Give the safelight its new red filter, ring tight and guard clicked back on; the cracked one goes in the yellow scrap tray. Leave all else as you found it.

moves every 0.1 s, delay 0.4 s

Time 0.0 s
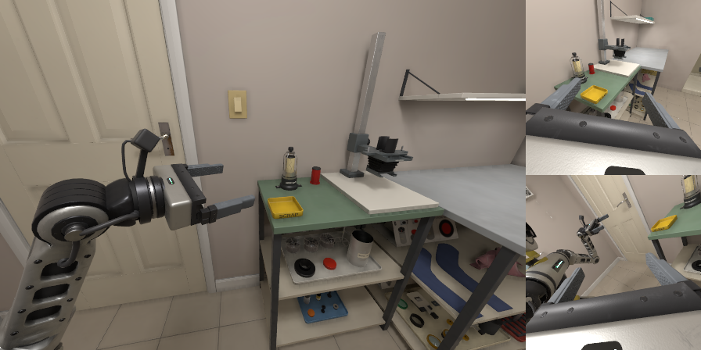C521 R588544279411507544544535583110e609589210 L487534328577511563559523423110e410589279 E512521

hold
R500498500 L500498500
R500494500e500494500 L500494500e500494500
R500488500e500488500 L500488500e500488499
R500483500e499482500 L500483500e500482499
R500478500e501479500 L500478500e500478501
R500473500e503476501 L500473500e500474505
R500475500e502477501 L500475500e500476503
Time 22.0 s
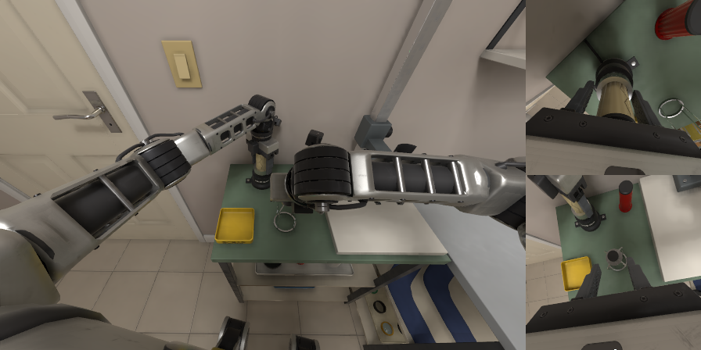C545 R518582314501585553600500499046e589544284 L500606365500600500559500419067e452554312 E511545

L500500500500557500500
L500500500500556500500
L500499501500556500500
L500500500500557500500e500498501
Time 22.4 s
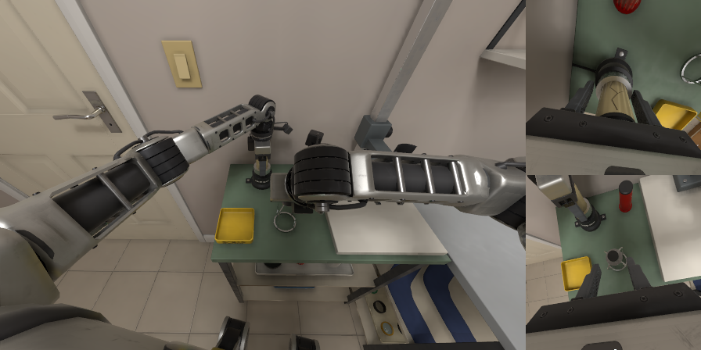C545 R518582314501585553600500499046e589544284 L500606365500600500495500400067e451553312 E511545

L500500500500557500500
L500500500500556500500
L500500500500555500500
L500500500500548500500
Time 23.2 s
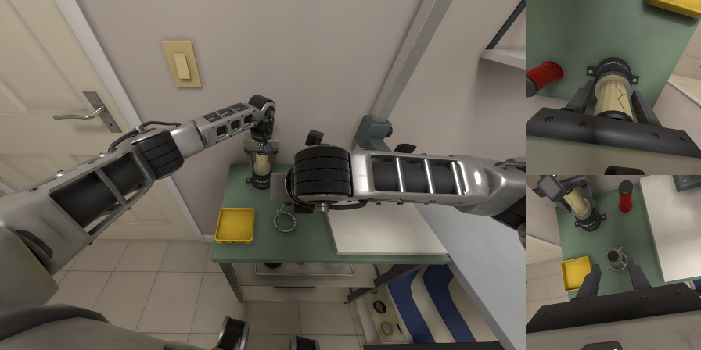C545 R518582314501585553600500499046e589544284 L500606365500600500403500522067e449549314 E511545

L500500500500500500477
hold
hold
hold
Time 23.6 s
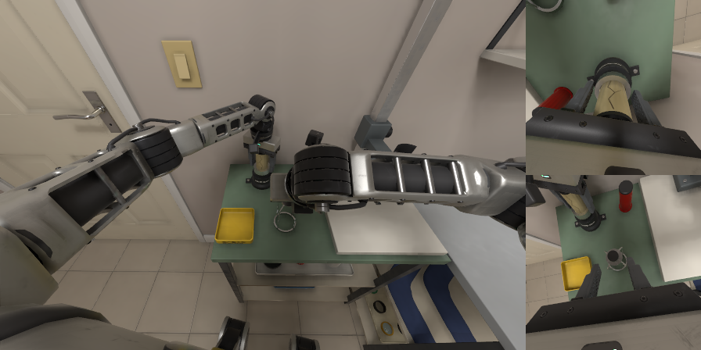C545 R518582314501585553600500499046e589544284 L500606365500600500412500547067e449548314 E511545

L499500501500496500500
L499500501500476500500
L499500501500455500500
L499500500500445500500e502507499
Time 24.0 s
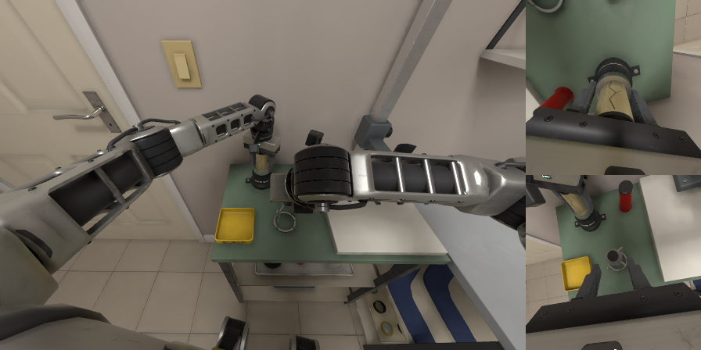C545 R518582314501585553600500499046e589544284 L500606365500600500412500547059e449549314 E511545

L499500500500443500500
L499500500500443500500
L499500500500444500500
L500500501500444500500
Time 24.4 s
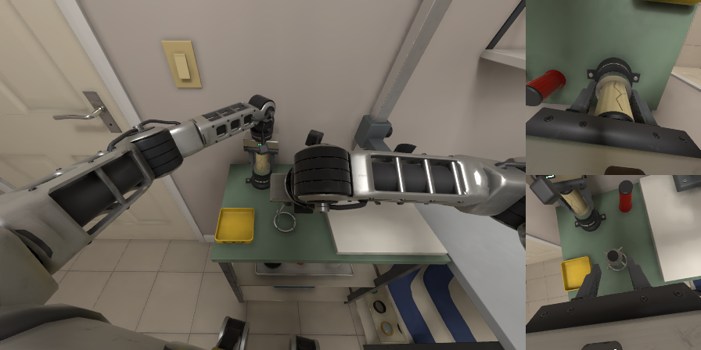C545 R518582314501585553600500499046e589544284 L500606365500600500400500496059e449550313 E511545

L500500501500443500500
L500500501500443500500
L500500501500443500500e504506498
L500500501500443500500
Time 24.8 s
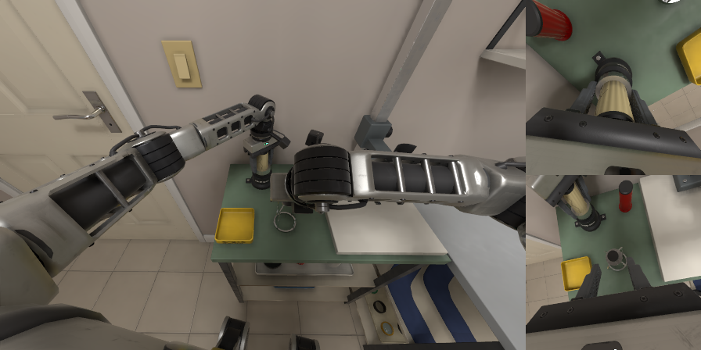C545 R518582314501585553600500499046e589544284 L500606365500600500436500424059e450552313 E511545

L500500501500445500500
L500500501500453500500
L500500502500463500510
L500500502500479500509
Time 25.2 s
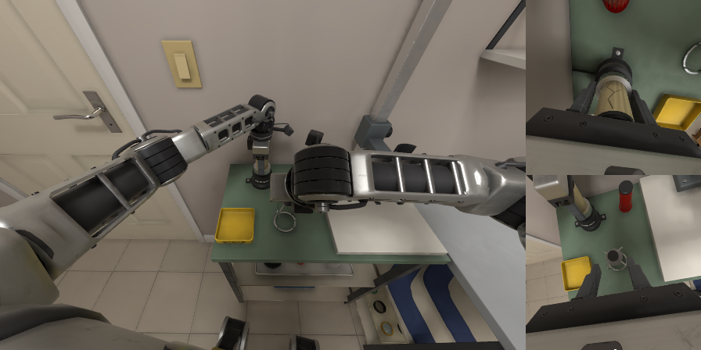C545 R518582314501585553600500499046e589544284 L500606365500600500514500401059e451554312 E511545

L500500501499492499500
hold
L500500499500504500500
L500501500500524500500
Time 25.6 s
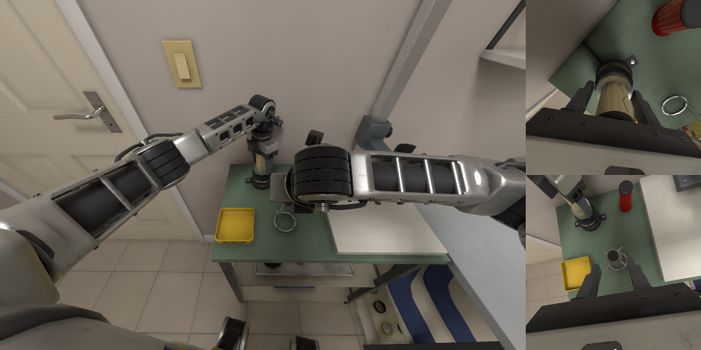C545 R518582314501585553600500499046e589544284 L500606365500600500561501421069e451555312 E511545

L500500500500544500500
L500500500500554500500e499497501
L501499500500556500500
L501500500500557500500
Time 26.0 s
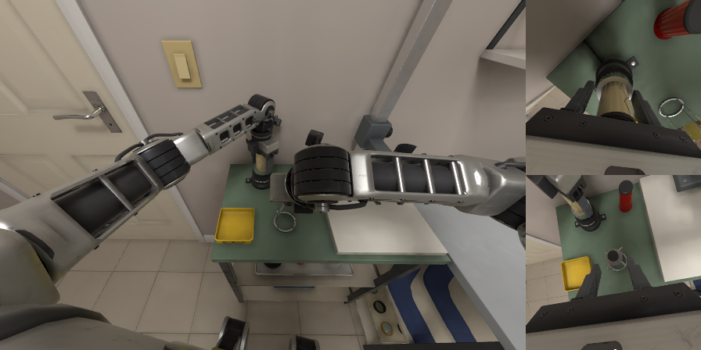C545 R518582314501585553600500499046e589544284 L500606365500600500552500415068e451554312 E511545

L500500500500557500500
L500500500500557500500
L500500500500556500500
L500500500500556500500
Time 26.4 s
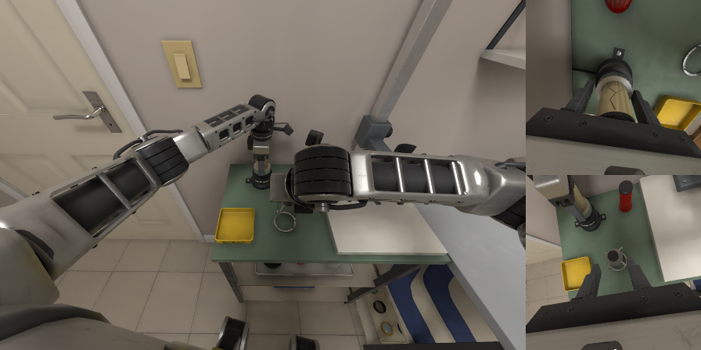C545 R518582314501585553600500499046e589544284 L500606365500600500475500403068e451552312 E511545

L500500500500557500500
L500499500500557500500e499499500
L500500500500555500500
L500501500499547500500
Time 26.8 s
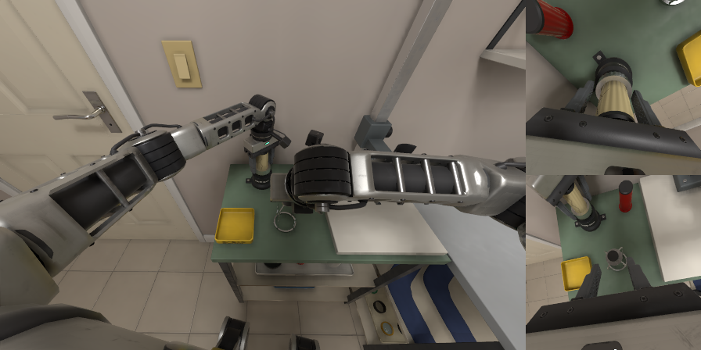C545 R518582314501585553600500499046e589544284 L500606365500600500417500445068e450551313 E511545

L499500500500537500500
L500500500500521500500
L500500500
L501500500500501500500
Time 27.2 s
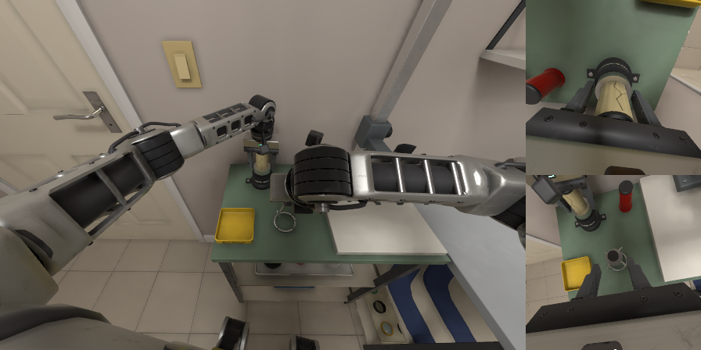C545 R518582314501585553600500499046e589544284 L500606365500600500403500522068e450550313 E511545

L500500500500500500476
L500500500
hold
hold
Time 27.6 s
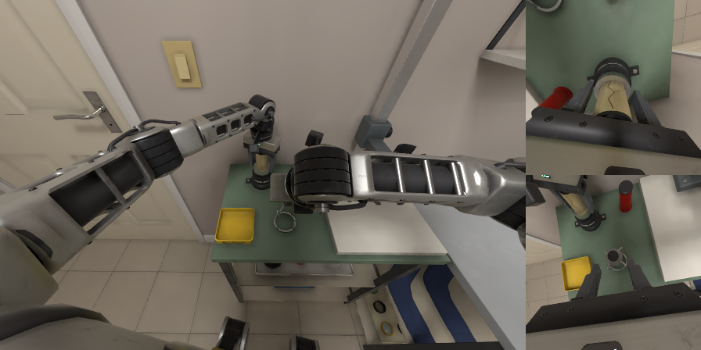C545 R518582314501585553600500499046e589544284 L500606365500600500412500547068e449549314 E511545

hold
hold
hold
hold
hold
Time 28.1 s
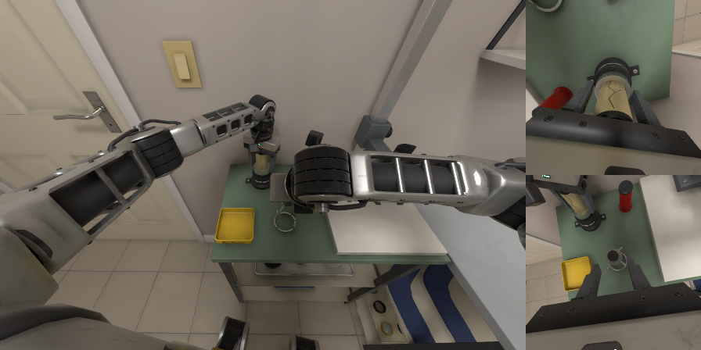C545 R518582314501585553600500499046e589544284 L500606365500600500412500547067e449549314 E511545

hold
L499500500500477500500
L499500500500454500500
L499500500500444500500
L499500500500444500500
L499500500500443500500
L500500500500443500500e502507498
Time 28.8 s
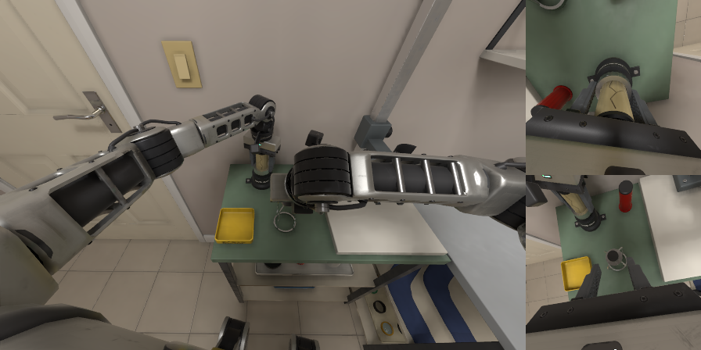C545 R518582314501585553600500499046e589544284 L500606365500600500403500526058e449549313 E511545

L500500500500444500500
L500500501500444500500
L500500501500443500500
L500500501500443500500
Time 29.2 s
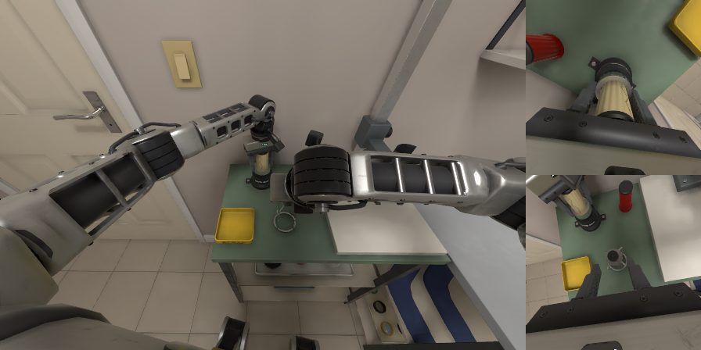C545 R518582314501585553600500499046e589544284 L500606365500600500416500446058e450551313 E511545

L500500501500443500500
L500500501500445500500e504506497
L500500501500453500500
L500500502500463500510
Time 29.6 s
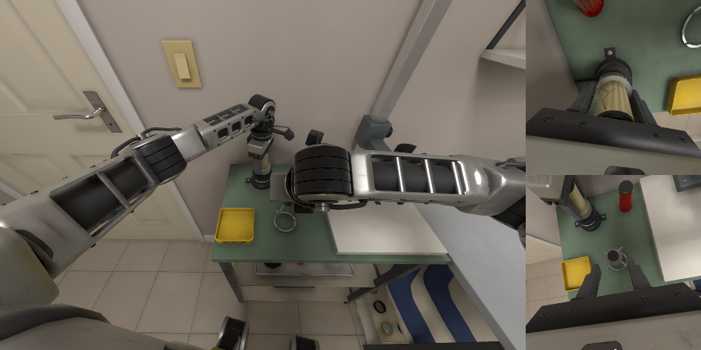C545 R518582314501585553600500499046e589544284 L500606365500600500483500402058e450553312 E511545

L500500502500478500500
hold
hold
L500500499500504500500
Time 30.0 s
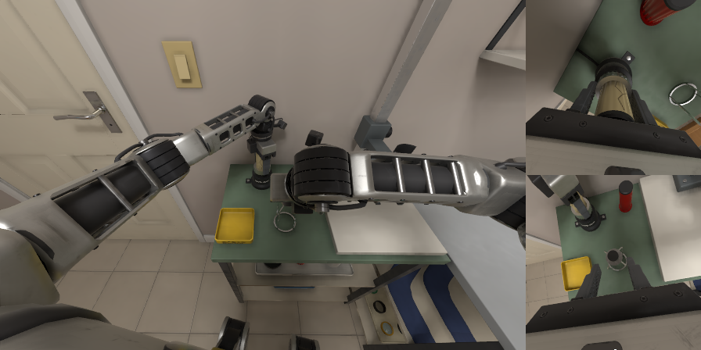C545 R518582314501585553600500499046e589544284 L500606365500600500547500412058e451555311 E511545

L500500500500523500500
L500500500500544500500
L500500500500555500500
L500500500500557500500
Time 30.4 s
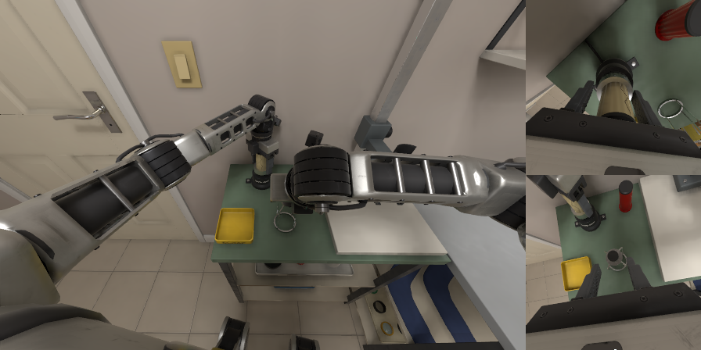C545 R518582314501585553600500499046e589544284 L500606365500600500563500423068e452555311 E511545

L500499500500557500500
L501500500500556500500e499498501
L501500500500556500500
L500500500499556500500
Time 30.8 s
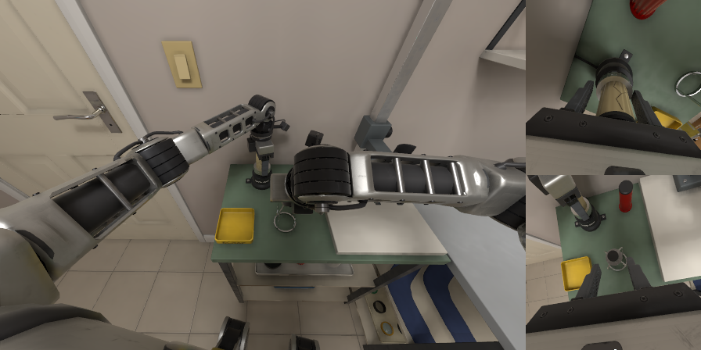C545 R518582314501585553600500499046e589544284 L500606365500600500505500400068e451553312 E511545

L499499500500557500500
L499500500500557500500
L500500500500556500500
L501500500500555500500
